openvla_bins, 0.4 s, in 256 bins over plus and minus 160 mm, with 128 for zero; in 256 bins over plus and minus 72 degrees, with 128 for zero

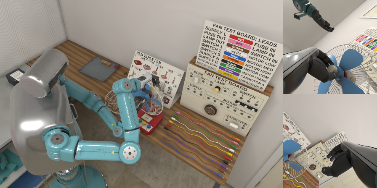R 57 -31 1174, 47 46 75, 56 -82 16, 34, tips 15 23 125, 21 71 125, 4 71 126. L 2 44 1382, 63 -55 55, 5 73 68, 22, tips 16 -27 124, 22 -63 125, 4 -64 124. Base. Camera 1281, 2 -70 -71

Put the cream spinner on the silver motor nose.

128 128 128 128 128 128 90 128 128 128 128 128 128 128 128 128 131 125 131 128 128 128 20 128 128 128 128 128 128 128 128 128 128 128 128
